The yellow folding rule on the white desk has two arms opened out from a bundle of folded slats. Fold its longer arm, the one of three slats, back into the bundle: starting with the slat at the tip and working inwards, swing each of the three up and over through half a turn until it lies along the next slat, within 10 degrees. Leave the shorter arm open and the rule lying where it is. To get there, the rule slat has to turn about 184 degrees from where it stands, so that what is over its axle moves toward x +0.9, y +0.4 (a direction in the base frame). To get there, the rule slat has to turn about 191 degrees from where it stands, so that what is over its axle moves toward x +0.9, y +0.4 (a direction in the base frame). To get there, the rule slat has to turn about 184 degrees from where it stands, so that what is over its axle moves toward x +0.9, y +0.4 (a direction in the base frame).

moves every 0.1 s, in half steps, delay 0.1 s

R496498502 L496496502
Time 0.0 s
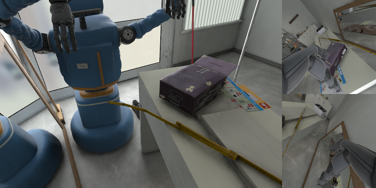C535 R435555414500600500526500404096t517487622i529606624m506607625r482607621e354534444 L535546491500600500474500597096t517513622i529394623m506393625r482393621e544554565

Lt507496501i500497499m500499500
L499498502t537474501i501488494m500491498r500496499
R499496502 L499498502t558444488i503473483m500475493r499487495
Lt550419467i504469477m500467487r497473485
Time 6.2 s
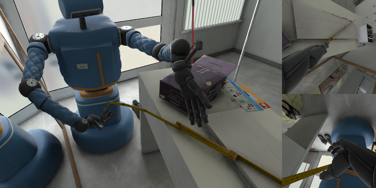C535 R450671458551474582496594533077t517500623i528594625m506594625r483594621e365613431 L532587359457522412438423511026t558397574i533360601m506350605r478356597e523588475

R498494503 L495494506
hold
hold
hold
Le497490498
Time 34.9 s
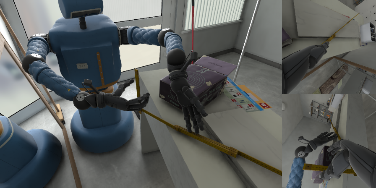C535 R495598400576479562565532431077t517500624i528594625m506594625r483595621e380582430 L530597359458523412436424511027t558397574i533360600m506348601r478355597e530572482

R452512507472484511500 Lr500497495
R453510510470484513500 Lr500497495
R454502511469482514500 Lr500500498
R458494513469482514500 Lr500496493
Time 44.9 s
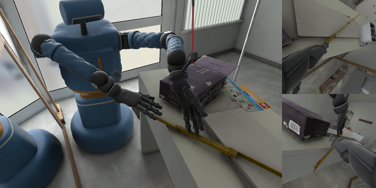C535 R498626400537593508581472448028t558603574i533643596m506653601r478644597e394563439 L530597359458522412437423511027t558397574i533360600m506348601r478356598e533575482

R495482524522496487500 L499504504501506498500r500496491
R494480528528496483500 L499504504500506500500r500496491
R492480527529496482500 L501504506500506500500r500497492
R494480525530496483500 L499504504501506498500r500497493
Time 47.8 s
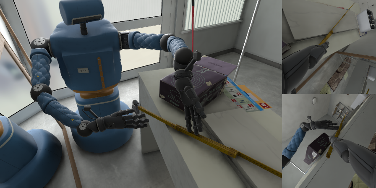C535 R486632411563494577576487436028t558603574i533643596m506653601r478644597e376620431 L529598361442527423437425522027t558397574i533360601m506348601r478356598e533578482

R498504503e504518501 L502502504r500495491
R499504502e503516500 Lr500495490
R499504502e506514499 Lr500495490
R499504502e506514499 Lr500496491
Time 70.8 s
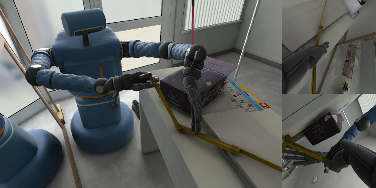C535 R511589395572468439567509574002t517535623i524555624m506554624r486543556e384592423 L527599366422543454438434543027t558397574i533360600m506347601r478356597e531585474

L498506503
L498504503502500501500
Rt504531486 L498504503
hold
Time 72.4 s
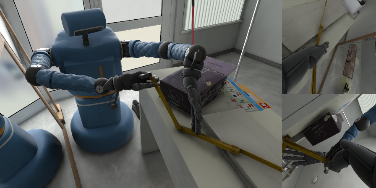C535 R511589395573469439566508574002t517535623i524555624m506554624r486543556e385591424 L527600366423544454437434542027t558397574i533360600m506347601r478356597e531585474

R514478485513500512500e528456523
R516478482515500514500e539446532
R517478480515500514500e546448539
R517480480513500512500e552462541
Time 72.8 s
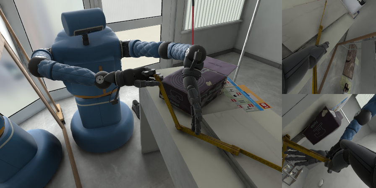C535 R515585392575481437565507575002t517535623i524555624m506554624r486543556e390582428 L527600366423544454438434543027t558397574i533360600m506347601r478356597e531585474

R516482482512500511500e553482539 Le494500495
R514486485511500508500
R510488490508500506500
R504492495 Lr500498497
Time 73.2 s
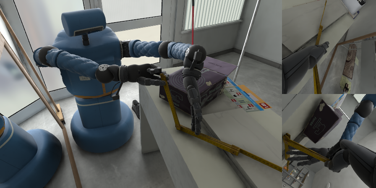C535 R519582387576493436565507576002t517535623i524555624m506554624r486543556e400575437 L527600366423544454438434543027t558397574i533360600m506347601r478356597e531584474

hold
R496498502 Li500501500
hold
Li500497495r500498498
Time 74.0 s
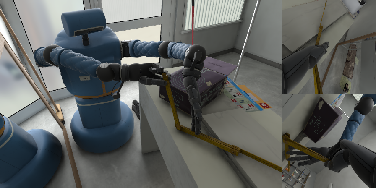C535 R520581386576495435565506576002t517535623i524555624m506554624r486543556e402575439 L527600366423544454438434543027t558397574i533360600m506347601r478356597e531584474

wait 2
Rt502516495i499492497m500491495
Rt501500500i500499500m500499500
Rt500499500i500501500m500501500
Rt500499500i500502500m500502500 Li500501500
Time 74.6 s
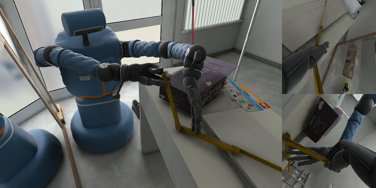C535 R520581386576495435565506576005t517533624i524556624m506554625r486543556e402575439 L527600366423544454438434543027t558397574i533360600m506347601r478356597e531584474

Rt500499500i500502500m500502500
R498498503t500498500i500503500m500503500 Li500496495
Rt500493499i501508500m500510500r500499504
Rt500491500i501511500m500513500r500499505
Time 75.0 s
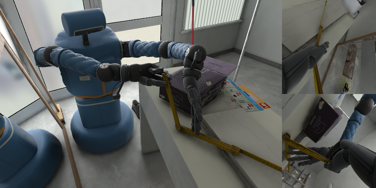C535 R520581386576495435565506576011t517531624i525559624m506558625r486543556e402576439 L527600366423544454438434543026t558397574i533361602m506347601r478356597e531584474

Rt500493500i501509500r500499505
Rr500499505 Li500501500
Rt500499500i500502500r500499505
Rr500499504 Li500497496
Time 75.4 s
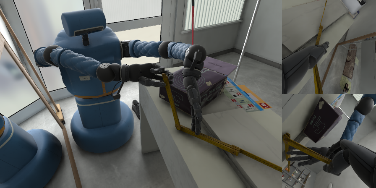C535 R520581386576495435565506576029t517523623i526569624m506570625r487541563e402576439 L527600366423544454438434543026t558397574i533362602m506347601r478356597e531584474

hold
hold
Rr500500501e511502508
Lr500498497
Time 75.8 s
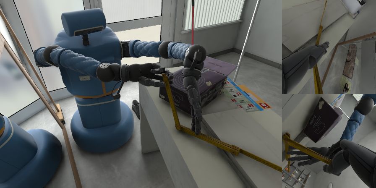C535 R520581386576495435565506576030t517523623i526570624m506570625r487540566e402576439 L527600366423544454438434543027t558397574i533360601m506347601r478356597e531584474

Re514498515
R488500506
R481498516 Lr500498499
R469500522e462470487 Lr500497498e493510490
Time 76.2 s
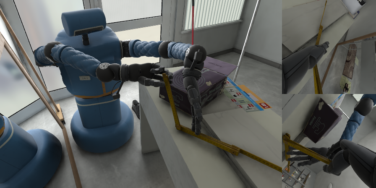C535 R519581387576495435565506576030t517523623i526570624m506570625r487540567e403572441 L527600366423544454438434543027t558397574i533360600m506347601r478356597e531584474

R460500533503500500500
R463506530517502498500
R470514520538506493500
R478522513550508493500
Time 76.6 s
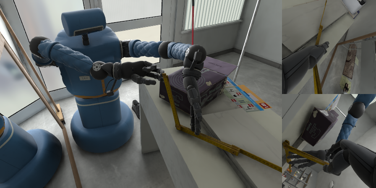C535 R512583392575500434566498575030t517523623i526570624m506570625r487540567e392565437 L527600366423544454438434543027t558397574i533360600m506347601r478356598e531585474

R479524512553510492500e475516476 Lr500497496
R482526514554510491500e482514481 Lr500498497
R485526514553510489500e488508489 Lr500497495
R488528513552508491500e494508491 Lr500498497
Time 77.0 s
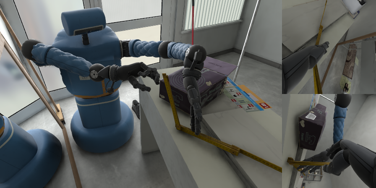C535 R508590394571523433570465562030t517523623i526570624m506570625r487540567e386567432 L527600366423544454438434543027t558397574i533360600m506347601r478356598e531584474

R489524514553508492500e498506493 Lr500496495
R492528514554510491500e502508494 Lr500496494
R495528516554510491500e503512492
R498532516553508492500e506516492 Lr500497494
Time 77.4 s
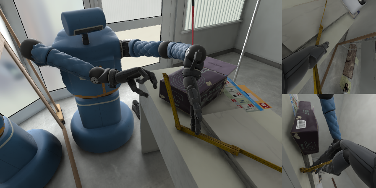C535 R506597397569544442570439537030t517523623i526570624m506570625r487540567e384566432 L527600366423544454438434542027t558397574i533360600m506347601r478356597e530584474

R499530514552510491500 Lr500497494
R502530517552510491500 Lr500497494
R505530516552510491500 Lr500497493
R508530513554510491500 Lr500496492
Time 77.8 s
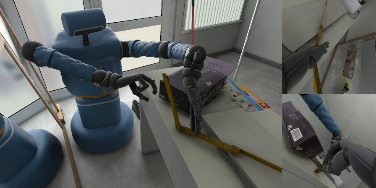C535 R507605401568560459567426504030t517523623i526570624m506570625r487540567e385568432 L527600366423544454438434542027t558397574i533360600m506347601r478356598e531585474

R509530514554508491500e506550479 Lr500495490
R510526513546508492500e501554478 Lr500494490
R508518509534506495500e505546484 Li500501500r500497495
R505510506520504497500 Lr500498498
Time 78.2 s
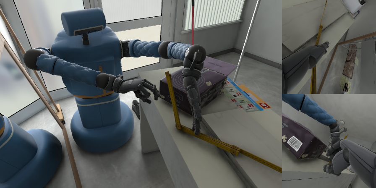C535 R510612404570568479562427471030t517523623i526570624m506570625r487540567e386576429 L527600366422544454438434542027t558397574i533360600m506347601r478354592e531584474

Li500496495r500498499
Lr500498499
Lr500498499
hold
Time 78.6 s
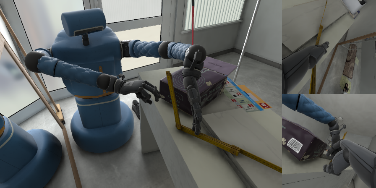C535 R510613405571569482561428466030t517523623i526570624m506570625r487540567e387578428 L527600366423544454438434542027t558397574i533360600m506347601r478355594e531585474

Li500501500r500498499
hold
R499496502 Li500497496
Lr500497497
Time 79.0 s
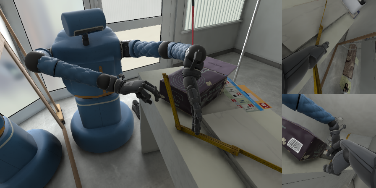C535 R510613405571569482561428466030t517523623i526570624m506570625r487540567e387578428 L527600366423544454438434542026t558397574i533363603m506347601r478355595e531585474

hold
Lr500499499
hold
Rt501501500i500502500
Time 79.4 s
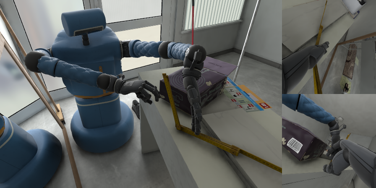C535 R510613405571569482561428466030t517523623i526570624m506570625r487540567e387578428 L527600366423544454438434542027t558397574i533360600m506347601r478355596e531585474

Rt520510500i501512501m500508502r500500502
Rt544529490i504538496m500530504r500501520
Rt549548474i506559482m500559494r498532549
Rt529558460i506552476m500569476r493584540
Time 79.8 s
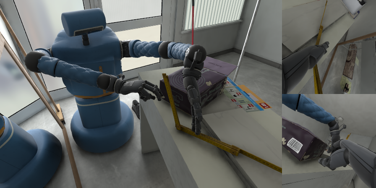C535 R510613405571569482561428466037t551540620i528597624m506591629r487539581e387578428 L527600366423544454438434542027t558397574i533360600m506347601r478356597e531585474

Rt495554460i504532478m500544479r491598506
Rt487532476i502514488m500518487r493569481
Rt490513491i501507493m500509491
Rt496504498m500506493r499507492 Lr500499499
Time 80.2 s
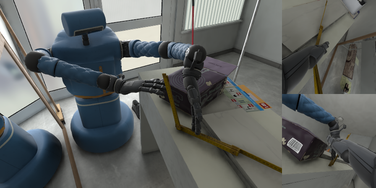C535 R510613405571569482561428466027t562600576i533641599m506647608r479641601e387578428 L527600366423544454438434542027t558397574i533360600m506347601r478356597e531585474

R499498502503500500500t496503498r500503496
R503502502510500497500r500500499
R506508505515502496500t498501499r500499500
R508512506524504495500e508534493
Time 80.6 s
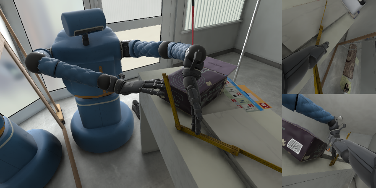C535 R511614405571569485560429463028t558603574i533643596m506653601r478641601e387579428 L527600366423544454437434542027t558397574i533360600m506347601r478356597e531585474

R511514508529506494500r500504495e510542493
R512516507531506496500e514542495
R517514508531506496500e516538499
R518514506529506494500e517540500
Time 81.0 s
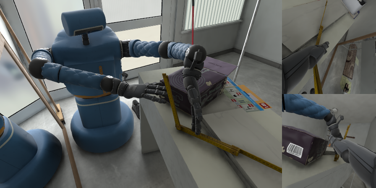C535 R514618407573568497556438445028t558603574i533643596m506653601r479641601e389585427 L527600366423544454438434542027t558397574i533360600m506347601r478356597e531584474

R519516504529504494500e520540503
R520514503529504494500e524540505
R523514502529506494500r500499500e526538509
R528514499531506496500r500503496e535534516
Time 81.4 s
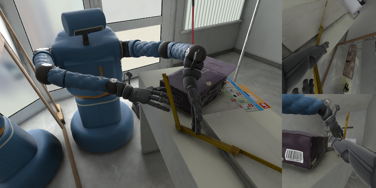C535 R519622408576564510552450430028t558603574i533643596m506653601r478641601e393592427 L527600366423544454437434542027t558397574i533360600m506347601r478356597e531584474

R531512496529506494500
R528510496524504495500 Li500501500
R521506496515504496500e532516521 Li500497496
R510498497e519514512
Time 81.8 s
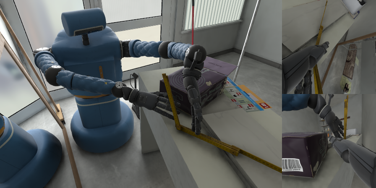C535 R526625407578559520548464420028t558603574i533643596m506653601r478641601e401597432 L527600366423544454438434542026t558397574i533362602m506347601r478356597e531584474

Re508508503
R497496500500500500500
R496498502r500499500
Rr500503496 Li500501500
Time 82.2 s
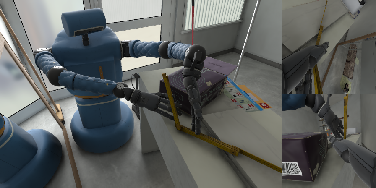C535 R527625406579558520547465419028t558603574i533643596m506653601r478641601e402598433 L527600366423544454437434542027t558397574i533360600m506347601r478356597e531585474

hold
Li500497496
hold
R496500502
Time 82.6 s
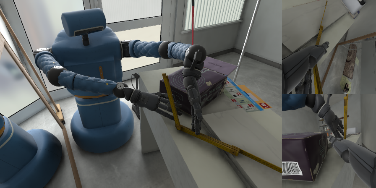C535 R527625407579558520547465419028t558603574i533643596m506653601r478641601e402598433 L527600366423544454437434542026t558397574i533362602m506347601r478356597e531585474

R495500504
hold
hold
R502498494
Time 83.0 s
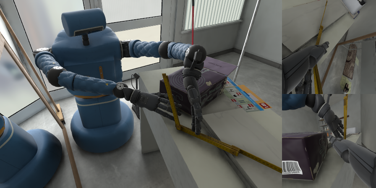C535 R527625407579558520547465419028t558603574i533643596m506653601r478641601e402599432 L527600366423544454437434542027t558397574i533361601m506347601r478356597e531585474

R505498486
R507498488
R506500492e521506518
R502500497e516512512
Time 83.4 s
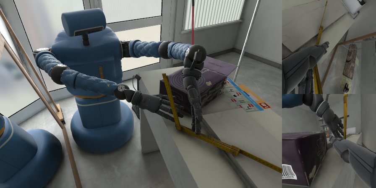C535 R529625404578559520547465419028t558603574i533643596m506653601r478641601e405597435 L527600366423544454437434542027t558397574i533361601m506347601r478356597e531585474

R500502500r500499500
R499504504r500503496
R500504507
R498506506
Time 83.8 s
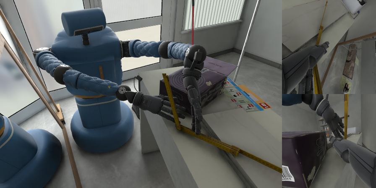C535 R530626403579558520547465419028t558603574i533643596m506653601r479640602e407598437 L527600366423544454438434542027t558397574i533360601m506347601r478356597e531584474

R498504506r500504495e503520500
R496502505r500504495e503518500
Rr500503495e502506501
R494500505r500503495
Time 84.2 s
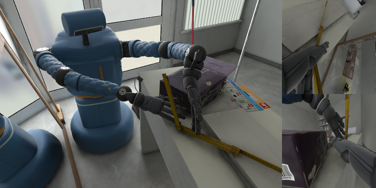C535 R531627403579558520547465419028t558603574i533643596m506653601r478643599e408601437 L527600366423544454437434542027t558397574i533360601m506347601r478356597e531585474

Rr500503495
Rr500503495 Li500497496r500499499
Rr500502494
R494500505
